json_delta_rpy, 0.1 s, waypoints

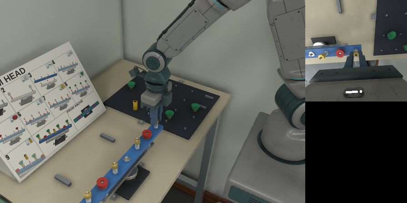R 442 134 126, -1 0 -100, 0 -100 0, 16. Base. Camera 97 761 738, 40 -69 -60, -86 -51 2

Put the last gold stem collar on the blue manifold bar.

{"arm": {"position": {"x": 0.0, "y": 0.1, "z": -0.5}, "rotation": {"roll": -0.1, "pitch": 0.3, "yaw": 0.0}, "grip": 0.23}, "base": {"forward": -0.1, "left": 0.1, "turn_left": 0.0}}
